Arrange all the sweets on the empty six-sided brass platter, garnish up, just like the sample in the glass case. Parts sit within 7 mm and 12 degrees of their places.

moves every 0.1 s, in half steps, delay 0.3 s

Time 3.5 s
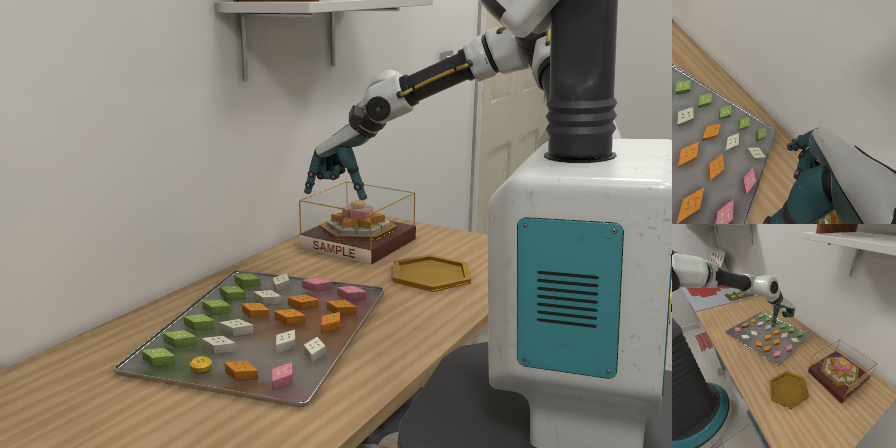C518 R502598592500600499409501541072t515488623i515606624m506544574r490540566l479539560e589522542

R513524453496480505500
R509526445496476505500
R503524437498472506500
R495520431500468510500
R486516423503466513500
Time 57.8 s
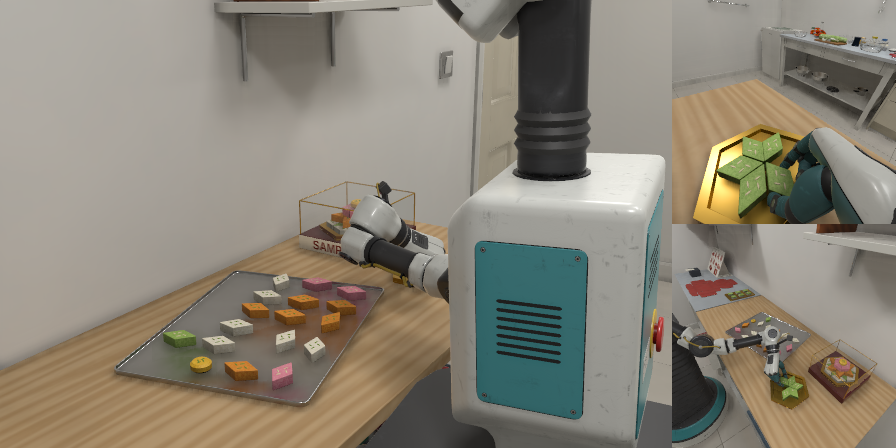C518 R550648612505585552600498492017t515524624i515568625m507544567r490541559l479541554e558613517

Rt500495500i500505500
hold
Rt500498500m500500503r500500502l500500502
Rm500500505r500499503
R500486497t500501500m500500506
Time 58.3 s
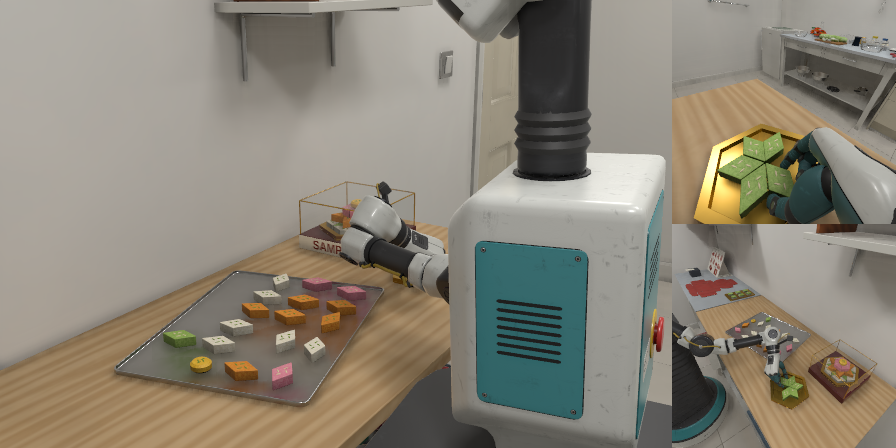C518 R549648612505585552600498492024t515519625i515573626m507544567r490540559l479541554e557613517

R501474496r500500502l500500502
R503462497r500500502
R499458494500498500500t500497500i500503500m500500502r500500502l500500502
R479466485497490500500r500500502
R456478471494480501500r500500502
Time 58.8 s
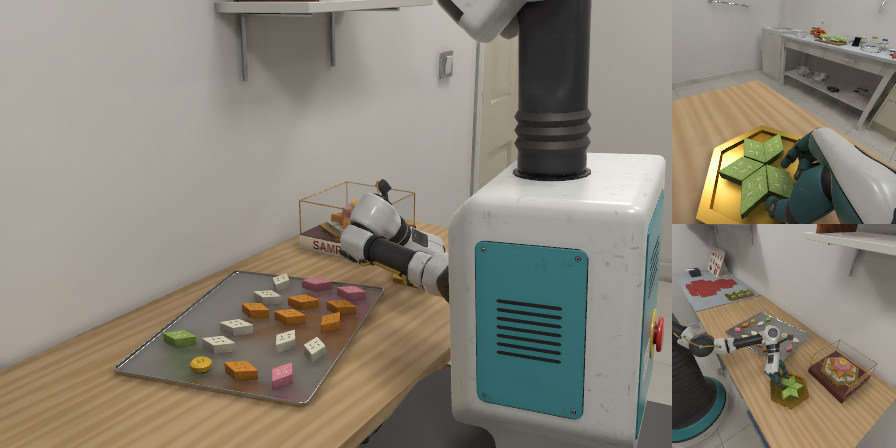C518 R549644612505585552600498492024t515520625i515574626m507543573r490540563l478541557e558613518

R438486459493470499500l500499501
R429486454491464498500
R426490451490462500500r500501501
R425490453490462500500l501500501
R423492455488464498500
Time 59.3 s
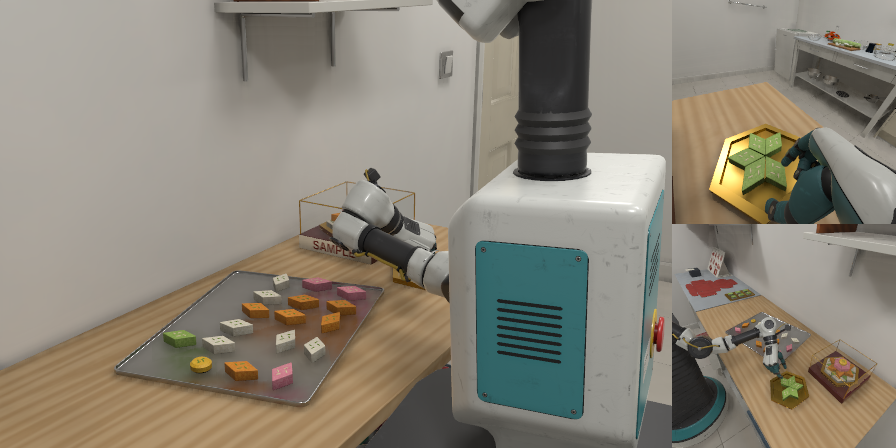C518 R539639606497588548600498510029t515517625i515577626m507543574r490540566l478540558e559617515

R423492455490464497500l501499501
R422492453491462495500
R423492452491462495500
R422492453491462495500
R422494453491462495500
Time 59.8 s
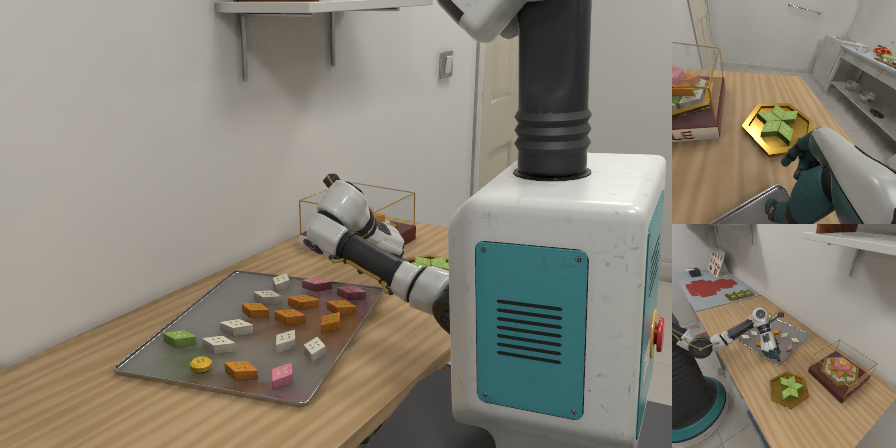C518 R518638594485592536590498543029t515517625i515577626m507543574r490540566l479539560e552622508

R423494455491464495500
R422494453492464494500
R422494453495462493500
R420494452494462492500
R422496453494462492500
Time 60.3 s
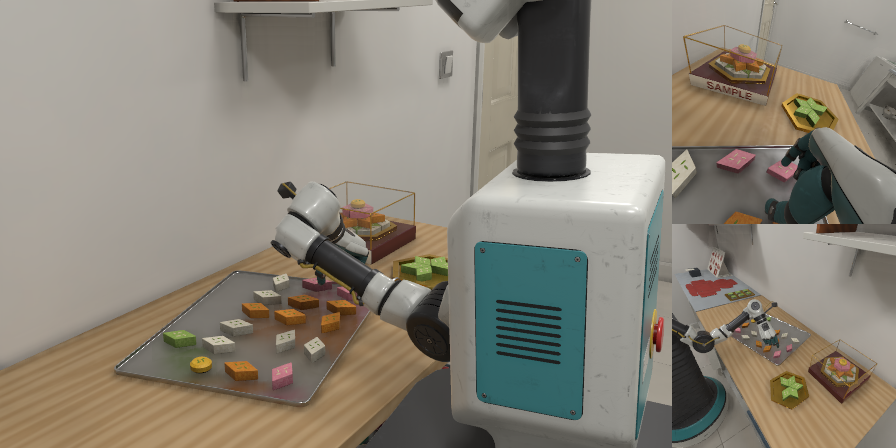C518 R497637581480596522570499571029t515517625i515577626m507543574r490540566l479539560e540624500

R422496453494462492500
R422496450495462493500
R420496452496464492500
R420498452498464490500
R420498452498462490500
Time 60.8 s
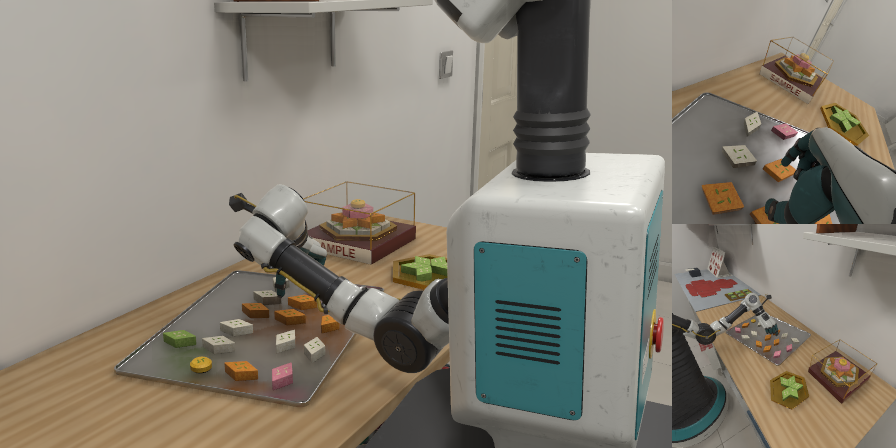C518 R473637567482598508538500592029t515517625i515577626m507543574r490540566l479539560e527623491

R422498453498462490500
R422498453499462492500
R422498450499464492500
R422500450499464492500
R428500456502466491500
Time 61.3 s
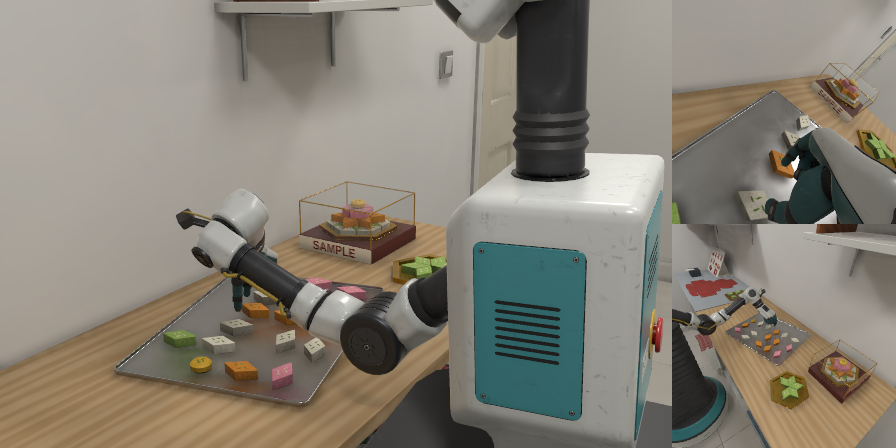C518 R454637556490599501508500600029t515517625i515577626m507543574r490540566l479539560e515617483

R437502460502470491500
R450502466501476496500
R462502474500482497500
R479502485501490498500
hold
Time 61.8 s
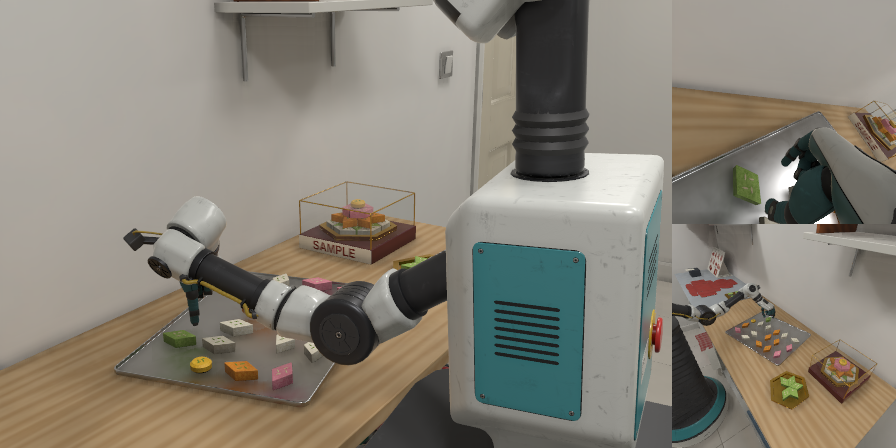C518 R434638544499600500476500597029t515517625i515577626m507543574r490540566l479539560e506610477

hold
hold
hold
hold
hold
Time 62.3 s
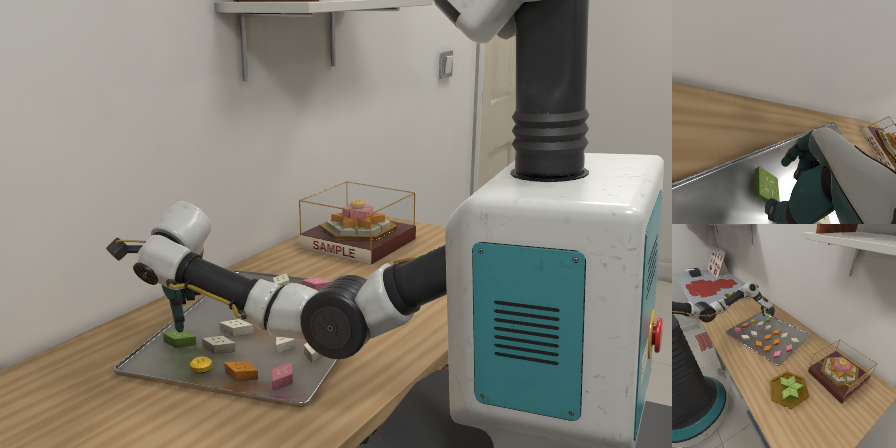C518 R431639542499600500471500596029t515517625i515577626m507543574r490540566l479539560e505608476

R501496498
hold
R501496498
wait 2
R501514496
R501530493500498500500
R501532493
R501520496500500500500t500506500i500494500
R503512497
R501504498i500493500
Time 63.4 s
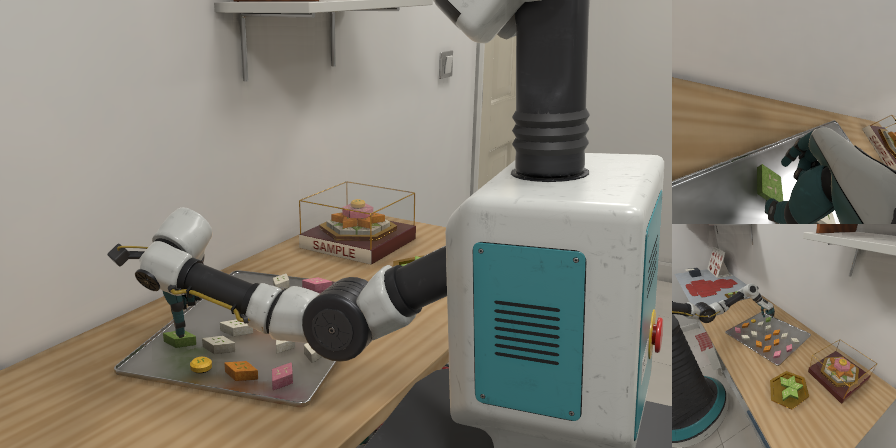C518 R431644542499600500471500596029t515517625i515577626m507543574r490540566l479539560e506610476

Rt500505500i500493500
Rt500505500i500493500
Rt500502500i500498500
Rt501504499i501494498m500500499r500500499l500500499
Rt501506499i501492498m500500497r500500497l500500498
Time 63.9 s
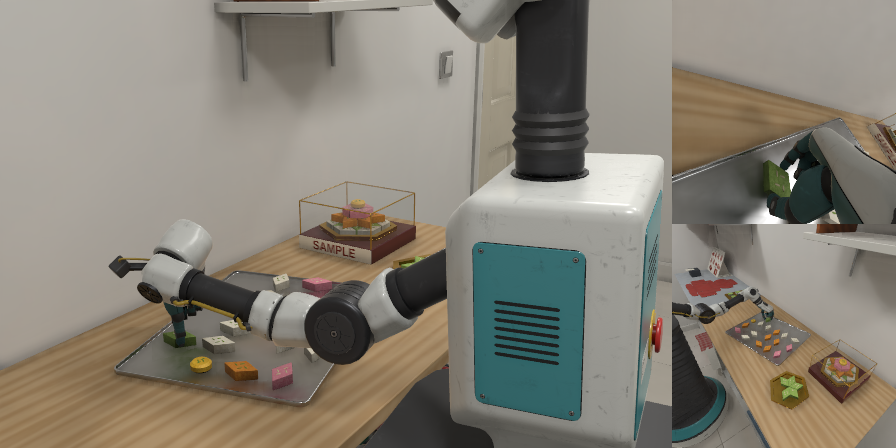C518 R431647542500600500471500596018t515523625i515568626m507543574r490540566l479539560e506610476

R501488496t501508498i501491498l501500497
R501478496m500500497r500500497
R500462497i501493499m500500497r500500497l500500497
R506456499m500500497r500500497
R528462513502506501500
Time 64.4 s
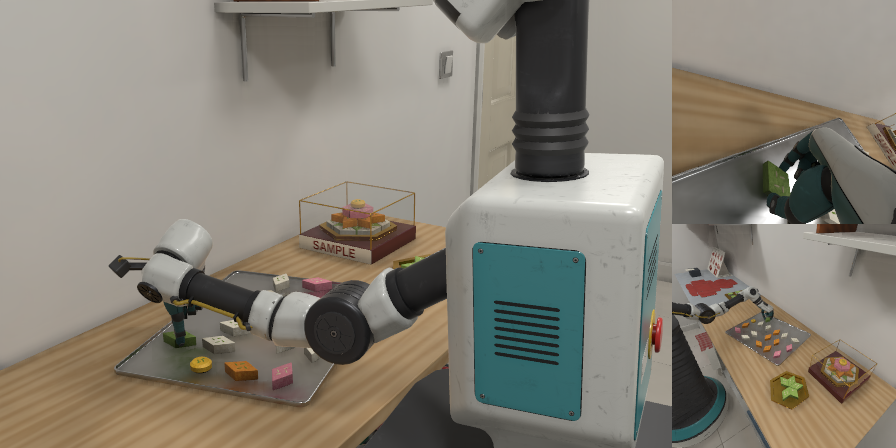C518 R431645542500600500471500596017t515523625i515567626m507544572r490540564l479539557e506610476

R558476527503512500500t500507499i501492498m500500497r500501498l500501499
R583484541504516501500
R595486548504520501500
R600488552506522499500
R600490552506520499500
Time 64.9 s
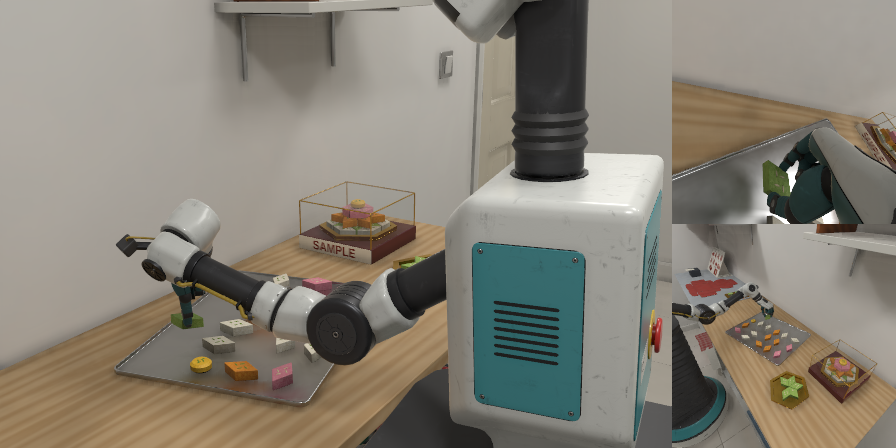C518 R439638546499600501476499597017t515523624i515567626m507544567r490541560l479539554e510614478

R600492549506520499500
R600492549506520499500
R600492549506520499500
R600494549506522499500
R600494552507522498500
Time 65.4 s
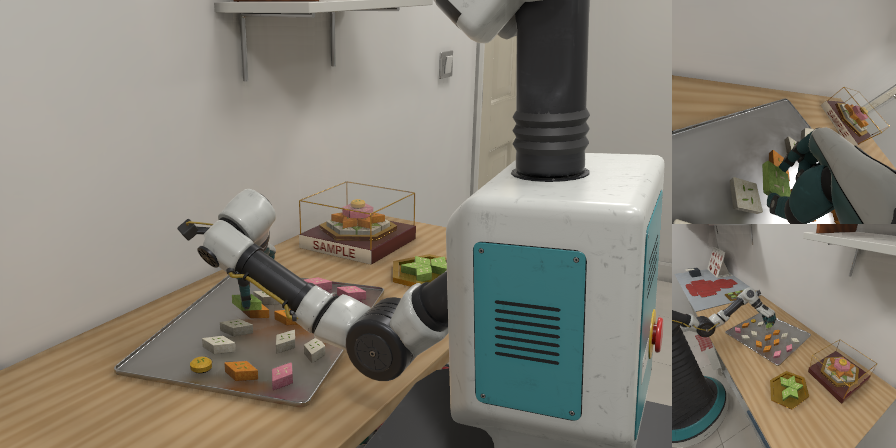C518 R465636560499600506495494600017t515523625i515567626m507544566r490541560l479540554e525623487

R598494551507520498500
R598496548507520498500
R600496549506520499500
R600496552504522498500
R598496551505522497500
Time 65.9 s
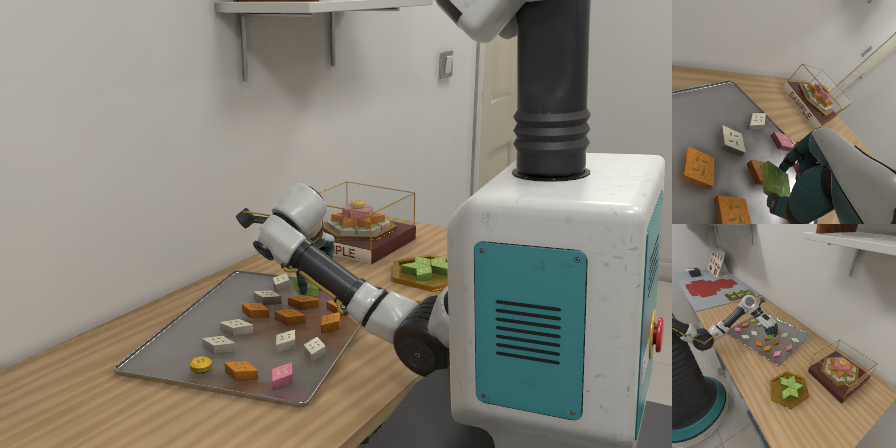C518 R492635575501599512514488598017t515523625i515566626m507544566r490541560l479540554e545627499

R597498549507520498500
R600498549507520498500
R600498549505520497500
R598498551505520497500
R598500551505520497500
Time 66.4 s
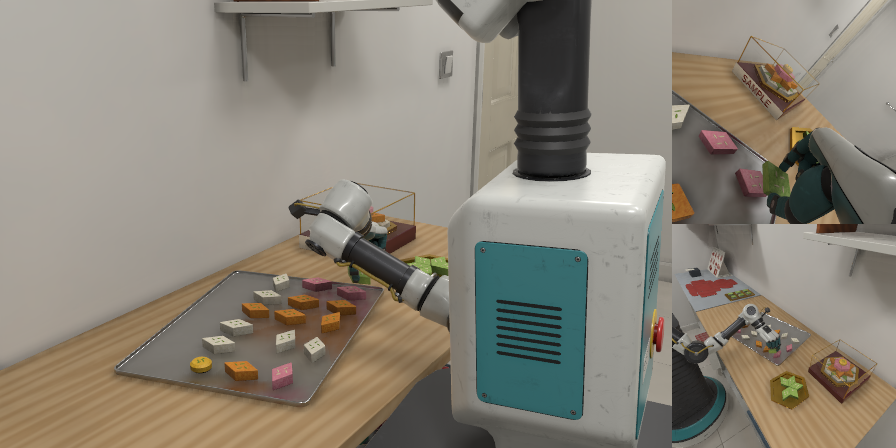C518 R518636589505599516532483593017t515523625i515566626m507544566r490541560l479540554e568622510

R597502549505520497500
R589502546505520497500
R582504539504518498500
R564504530504514498500
R547504521504510498500
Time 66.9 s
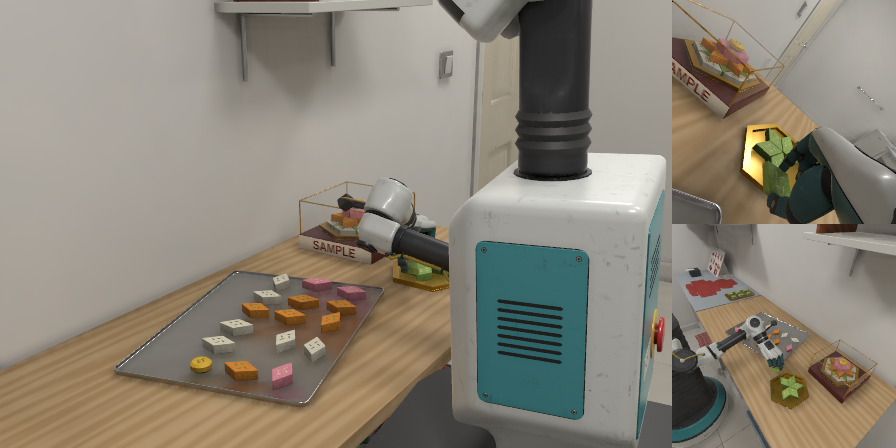C518 R545637604511598519548478585017t515523625i515566626m507544566r490541560l479540554e586612518

R525502510
R509498502
hold
R500496497
R500498497
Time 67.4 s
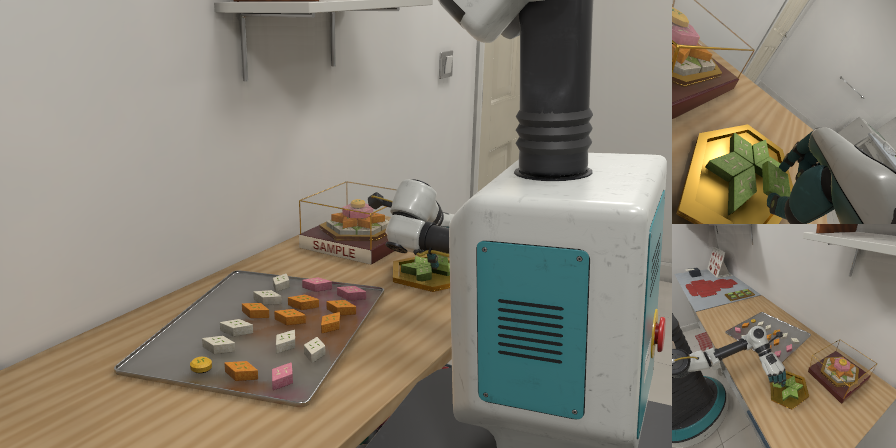C518 R558639610514597521556475579017t515523625i515566626m507544566r490541560l479540554e592607520

R501510498
R500520500501502498500
R500524500
R498520499500500500500
R500514497
R501504498t500506499i500495499l500501499
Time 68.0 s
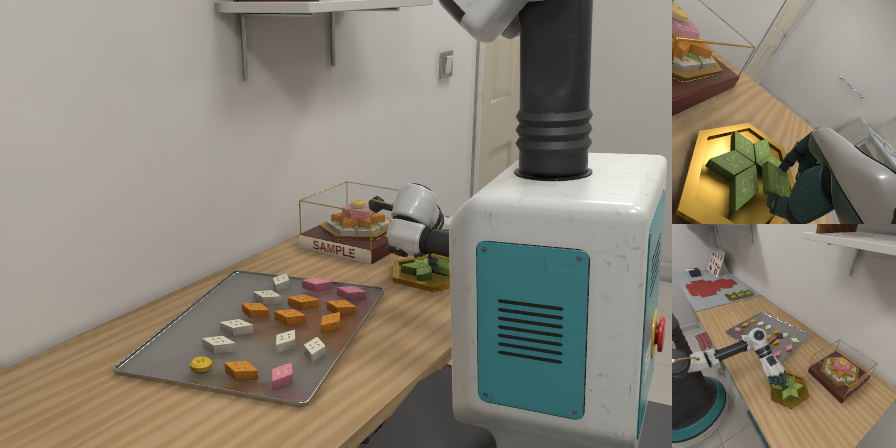C518 R558643611515597521556475579017t515523625i515566626m507544566r490541560l479540554e589610518

Rt500502500i500498500l500501500
R502494501t500499500i500501500l500499500
Rt500497500i500503500l500499501
R503494500t500495500i500505500
R504496501t500495500i500507500m500500502r500500502l500500502
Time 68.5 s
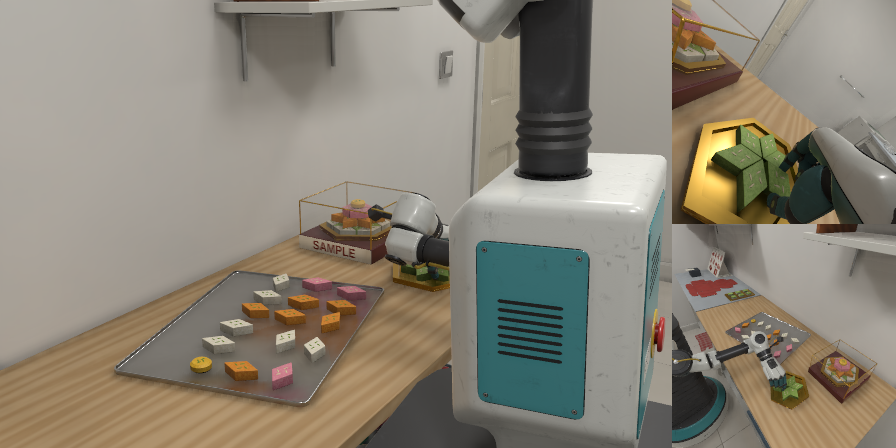C518 R558645611514597521556475579018t515522625i515567626m507544566r490541560l478541554e588611518

Rt500499500i500504500m500500506l501499502
Ri500502499l501499503
Rt500502500m499500505r500500502
hold
Rr500500502l500500502
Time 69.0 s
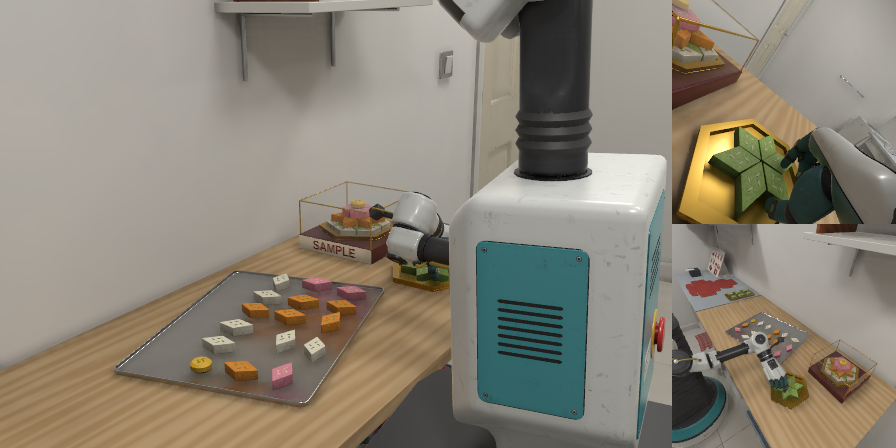C518 R558645612514597521556475579026t515518625i515574626m507543570r490541561l479539556e588611518

R501494498i500499500r500500502
R501484498
R500474497r500500502
R500464497r500499501
R495460496t500498499i500503500r500499501
R471466489500492503500
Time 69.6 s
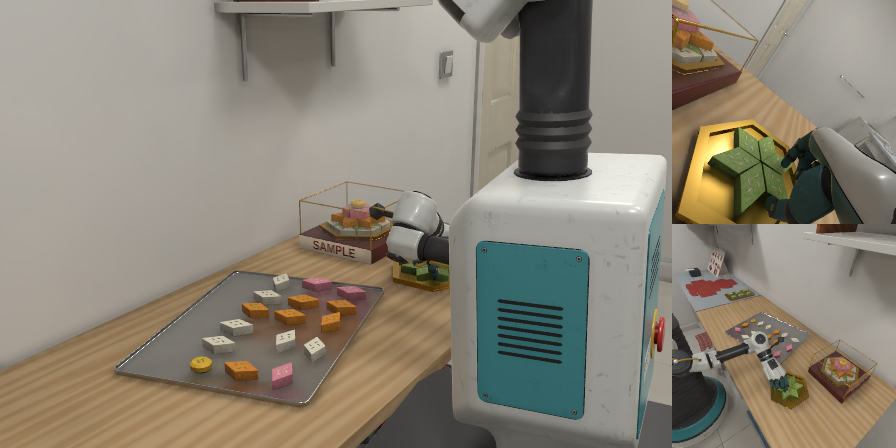C518 R558644612514597521556475579025t515519625i515574625m506543574r490541565l479538559e589609519

R441476480499484507500t500498500
R416484472497478510500
R401488469497476510500
R395492467495474512500
R395494467495472512500
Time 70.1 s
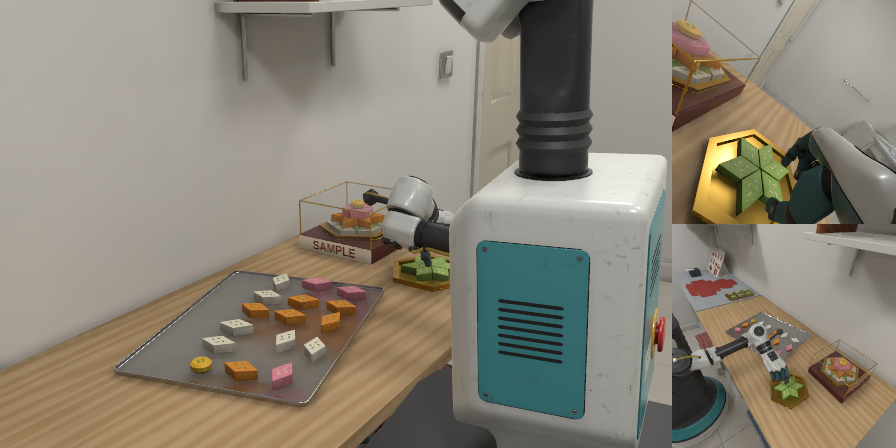C518 R547636609508597521549478584028t515517624i515577625m506543574r490540566l479538559e587610519

R395494467495472512500
R395496467495474512500
R396496468495474512500
R393498469495474512500
R393498469494474511500
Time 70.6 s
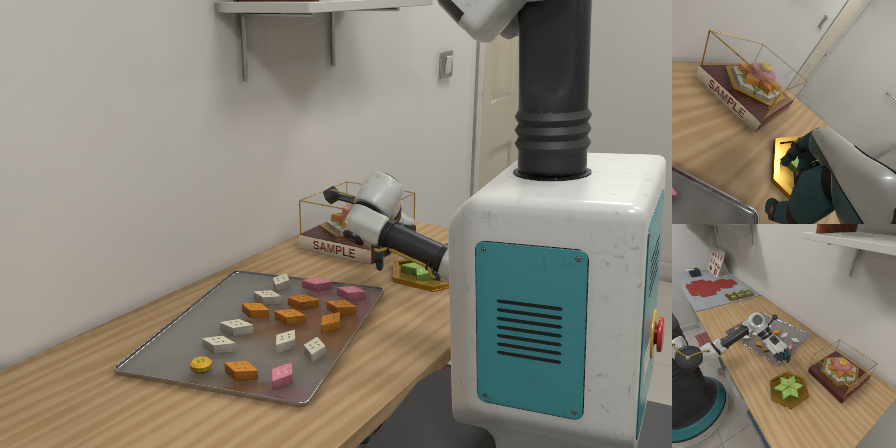C518 R521635601495598517530485594028t515517624i515577625m506543574r490540566l479538559e569618515

R396500468493474512500
R396502468493474512500
R399504468492474509500
R405504470492476509500
R415504474494480508500
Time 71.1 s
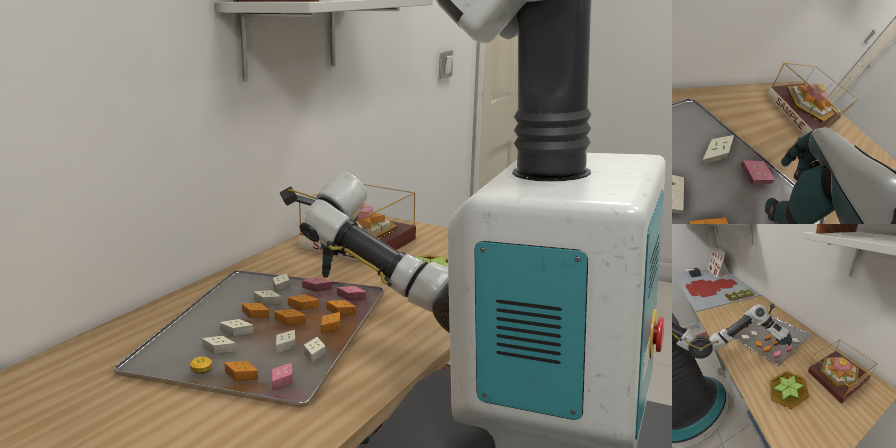C518 R492636593482598508508493599028t515517624i515577625m506543574r490540566l479538559e550620509

R431506479495484506500
R449506483496488505500
R473504488
R492498494500498503500
hold
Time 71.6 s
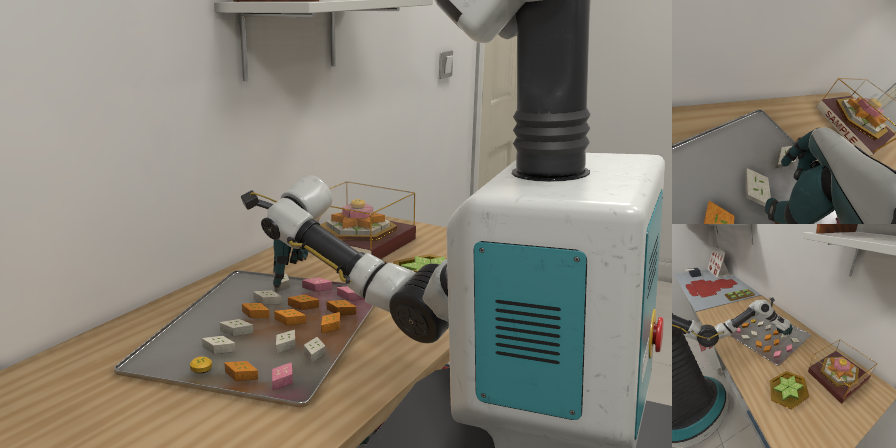C518 R469639586475597498490499599028t515517624i515577625m506543574r490540566l479538559e535617505

hold
R503514497
R503530497
R501532496
R500520497t500506500i500496500
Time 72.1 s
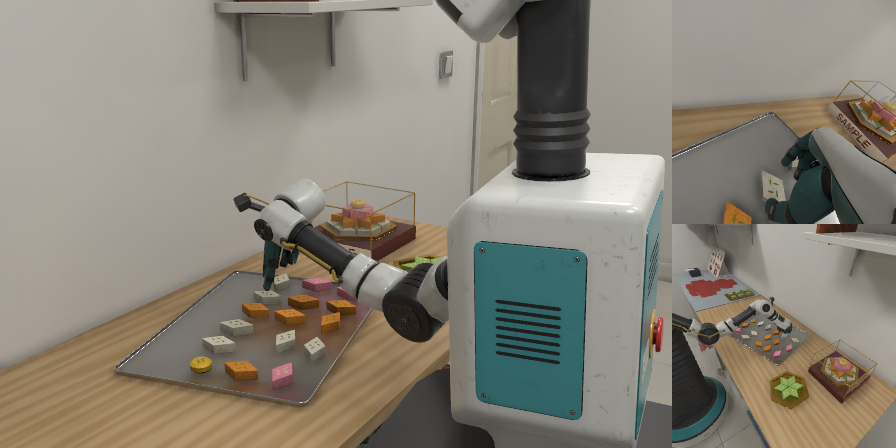C518 R467639586474596497488500599028t515517624i515577625m506543574r490540566l479538559e535617505

R501512498
R503504497t500506500i500496500
Rt500505500i500496500
Rt500504500i500496500
Rt500504500i500496500
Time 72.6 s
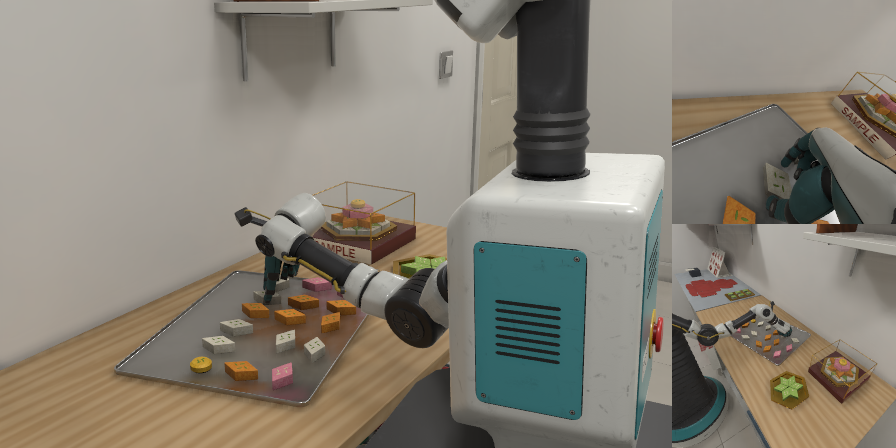C518 R467646586474597497488500599022t515522625i515574625m506543574r490540566l479538559e536619504

Rt500500499i499500500
R500494497t500504499i500496499m500500499r500500499l500501499
R500488497t501506499i501495499m500500497r500500497l501501498
R500478497l501500497
R501464498i500495499m500500497r500500497l501500497
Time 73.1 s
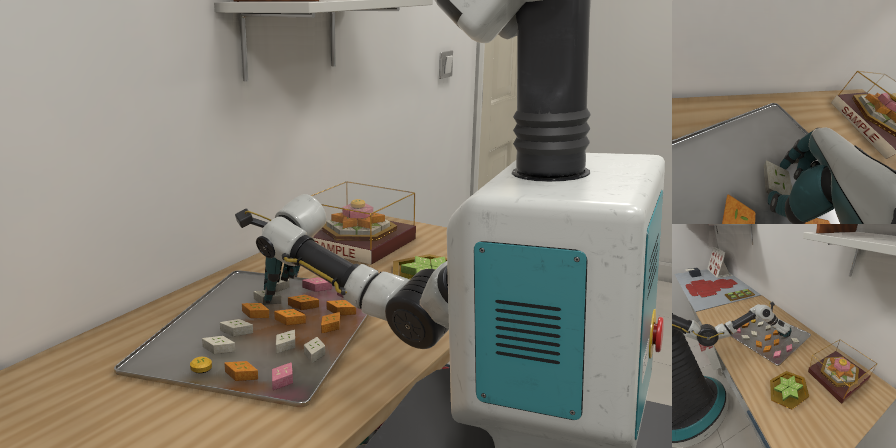C518 R467646585474597497488500599017t515526624i515571625m506543573r490540565l479539559e536619504

R507456501t500505499m500500497r500500497
R531460510500506500500m500500497l500501498
R561472520500512500500m500500497r499501498
R587482530500516500500
R600486536500520500500
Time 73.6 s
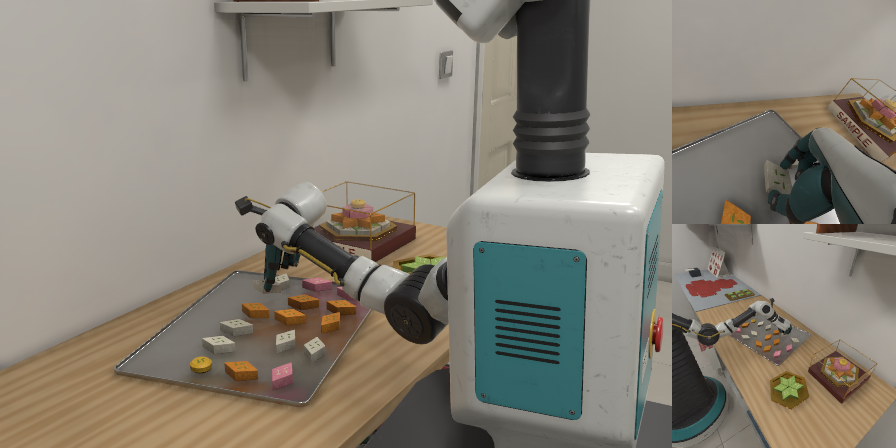C518 R471638587474597498491500600016t515526624i515571625m506543568r491540561l479540555e537617506

R606488538500522500500
R609490538500522500500m500501500r500501499l500501499
R606492538500522500500
R606494538500522500500
R606494538500522500500
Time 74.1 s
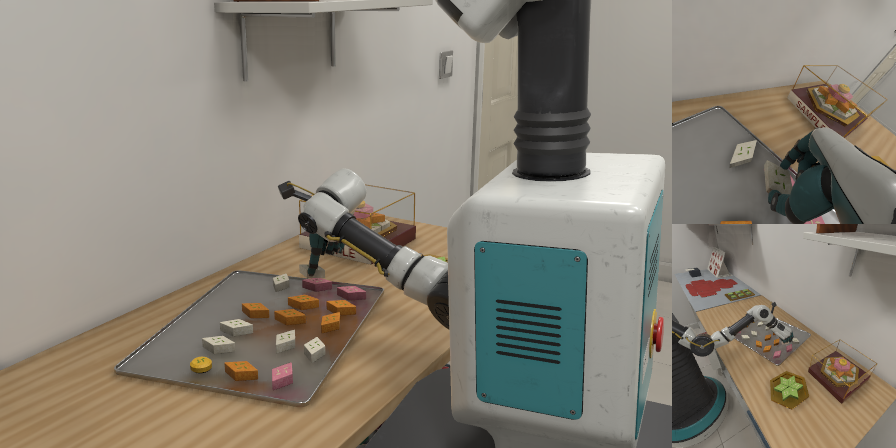C518 R495636597474596503507499600016t515526624i515571625m506544567r490541560l479540554e558618514

R609494538500522500500
R609494538501522498500
R606498538501522498500
R606498538500522500500
R606500538500524500500
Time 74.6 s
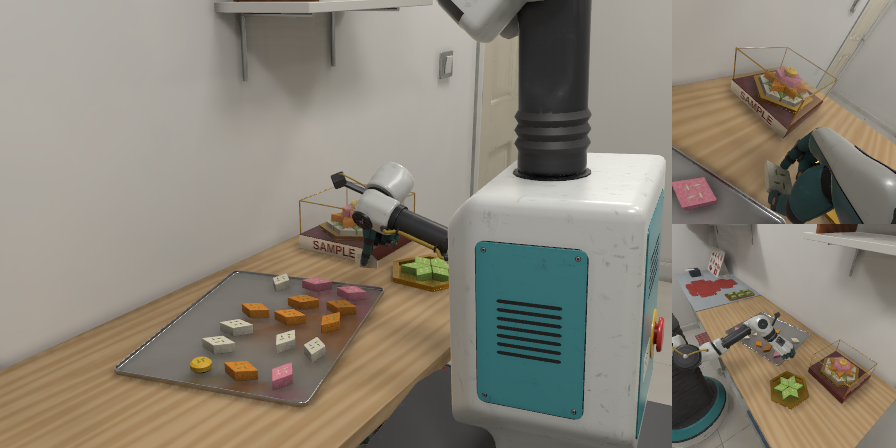C518 R524636608475596508528499596016t515526624i515571625m506544567r490542559l478541553e583608521

R606500538501522498500
R604502537501522498500
R597502534500520500500
R588504529500518500500
R570506522501514498500
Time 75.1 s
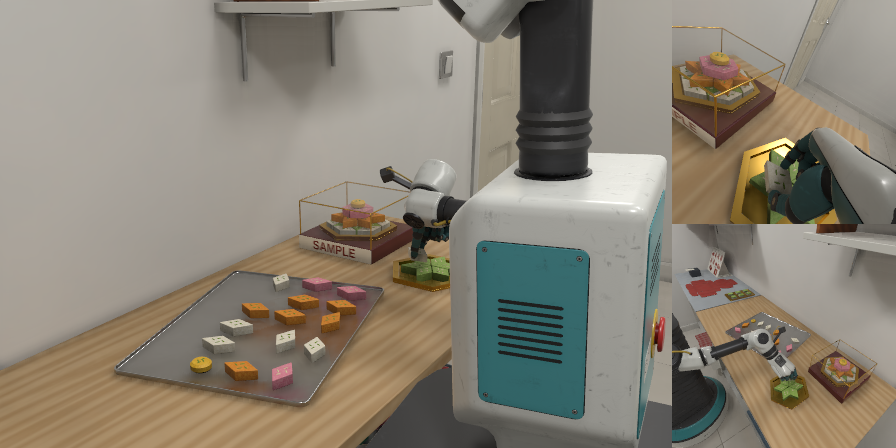C518 R552637620477597513547499588016t515526624i515571625m506544567r490542559l478541553e601591525

R551506514501512498500
R527504505
hold
R502496494
hold
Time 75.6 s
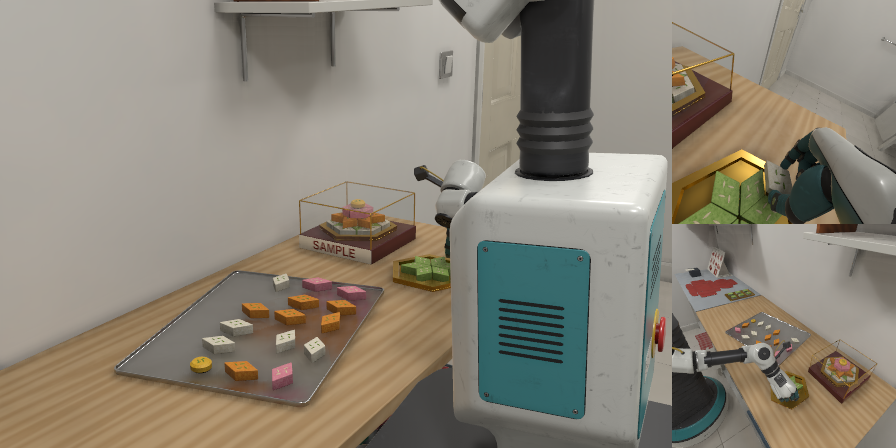C518 R568640626479596516557499582016t515526624i515571625m506544567r490542559l478541553e604585526

hold
Rt499505499i501494499
hold
R502494494
R501494493
hold
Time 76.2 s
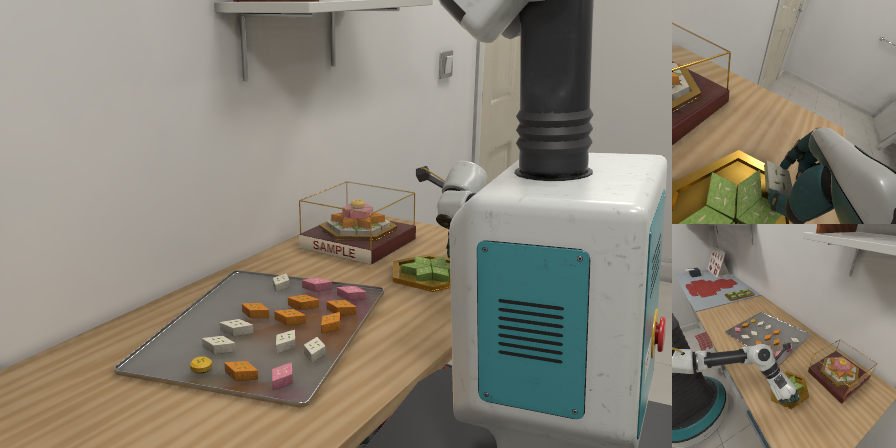C518 R568640626480597516557498582016t514527624i515571625m506544567r490542559l478541553e604585526

hold
hold
R501500496502504501500
R501506496502506501500
R501512496
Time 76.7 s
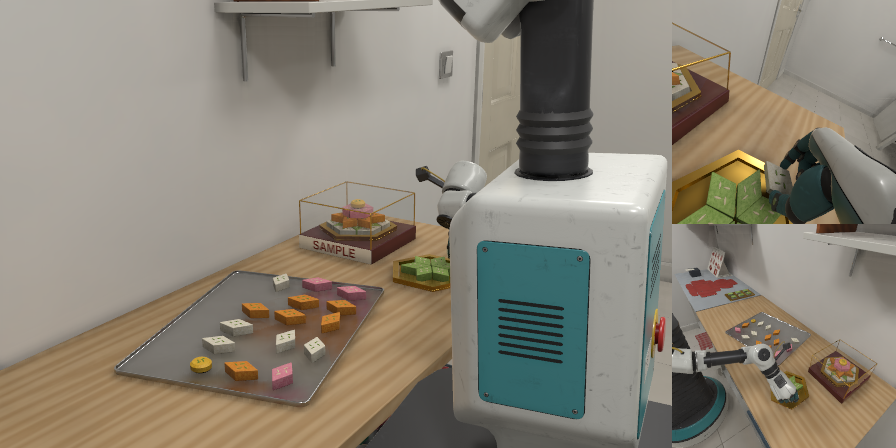C518 R568640626480597516557498582016t514527624i515571625m506544567r490542559l478541553e604584526

R501512496
R499506494
R499502494499502502500
R503500497488502508500
R507502501480500515500
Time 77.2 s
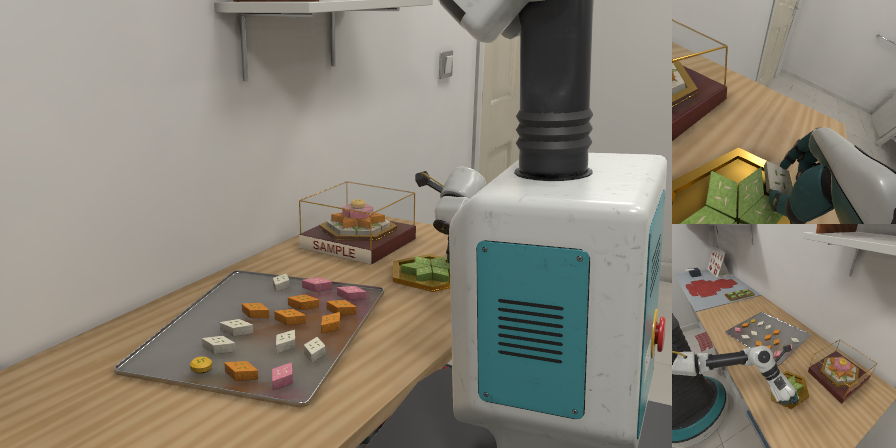C518 R568643626479596517559498581016t514527624i515571625m506544567r490542559l478541553e602590525

R506500502479500516500
R504500501481500513500
R501498498488500508500t502505499
hold
hold
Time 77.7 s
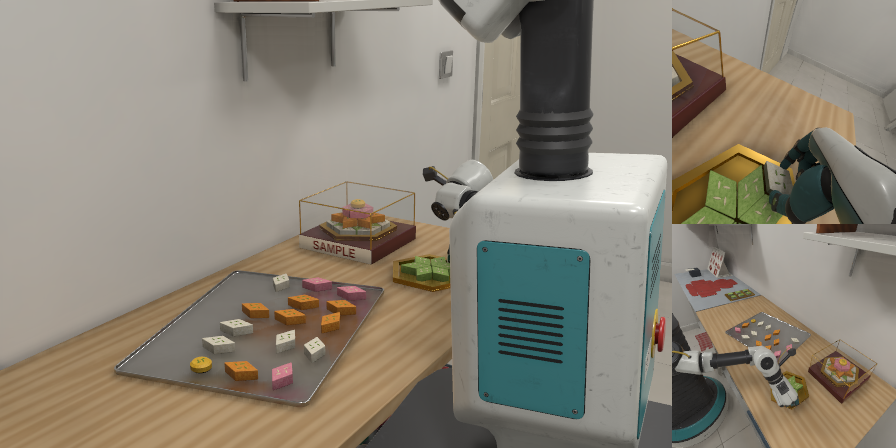C518 R568645627469595503559517579016t514527624i515571625m506544567r490542559l478541553e595593526

hold
Rt500502500i500497500
R501492496t499500500i500499500
R499484494t500498500i500502500
R499474494t500497500i500504500
R502464494t500497500
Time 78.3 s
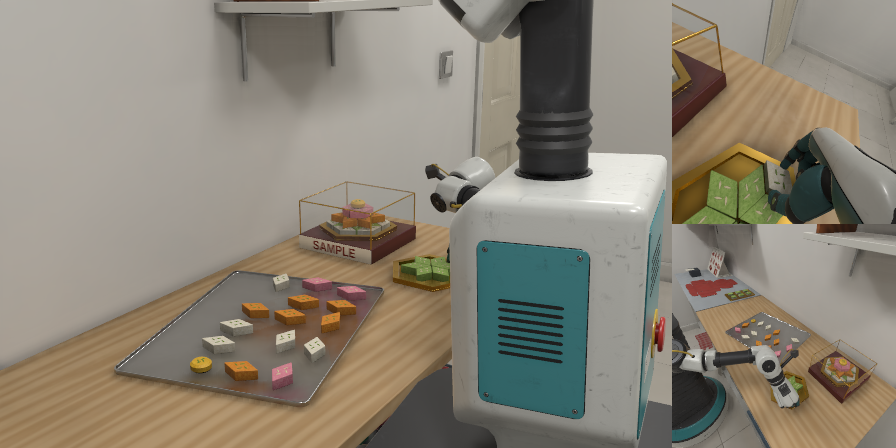C518 R568645627468595501559519579017t515526625i515571625m506544567r490542559l478541553e593593527

R499458492500498500500t500494500i500504500m500500502r500500502l500499501
R478466479498488496500t500494500i500502500m500499504r500499504l501498503
R453478463496478492500m500499505r500499505
R433488447496470489500m500500505r500499503l501499503
R423490439496466489500i500501500r500500502l500500502
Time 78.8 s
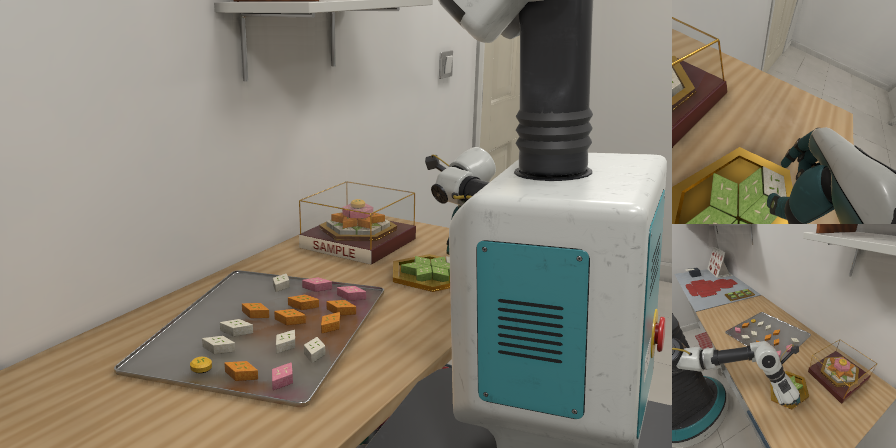C518 R568638626468595500558519579025t515521625i515576625m506544568r490541560l478540554e597588528

R420490434496464489500m500500502r500500502l500500502
R420490431496464489500l500500502
R419494428497462487500
R418494427497462487500
R419494425499462489500
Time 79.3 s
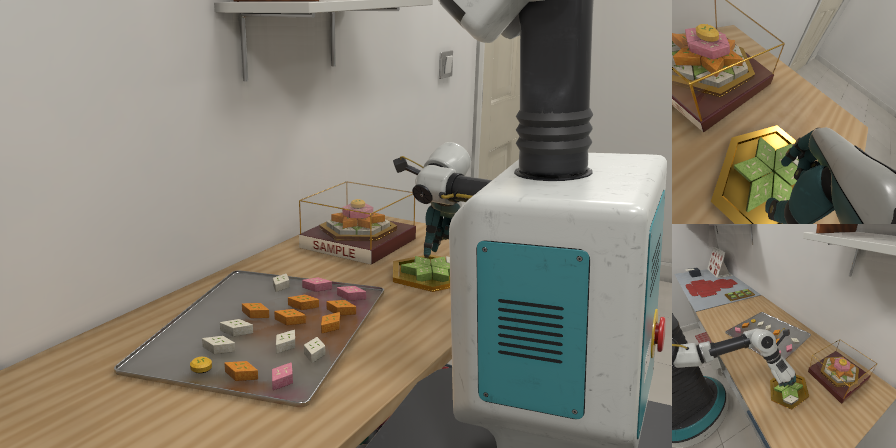C518 R549636612480597490534517592028t515517625i515577625m506544574r490540565l479539558e600587527

R420496424500462490500
R422496422500462490500
R423496420503464490500
R424498419503464490500
R427498416505462491500
